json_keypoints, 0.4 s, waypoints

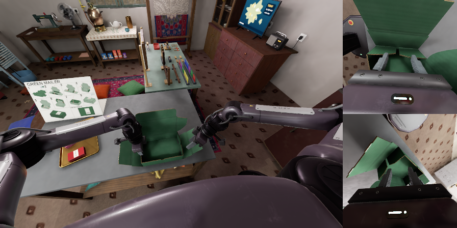R 347 -180 932, 4 50 -87, -73 60 31, 44. L 424 92 862, 3 0 -100, 100 -7 3, 63. Base. Head -15 52. Camera 119 -8 1521, 60 -17 -78, -26 -97 1
{"right": {"points": [342.5, -239.7, 1035.9, 370.2, -199.1, 921.9, 323.5, -160.8, 941.9]}, "left": {"points": [420.8, 91.8, 982.1, 465.4, 89.0, 863.3, 383.1, 94.7, 860.9]}, "base": [0.0, 0.0, 0.000], "head": [-0.263, 0.901]}

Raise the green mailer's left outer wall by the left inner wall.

{"right": {"points": [356.3, -281.8, 1037.9, 376.0, -245.6, 920.8, 344.5, -197.4, 947.7]}, "left": {"points": [416.4, 93.1, 971.5, 461.0, 90.1, 852.5, 377.3, 96.0, 850.6]}, "base": [0.1, 0.5, 0.000]}
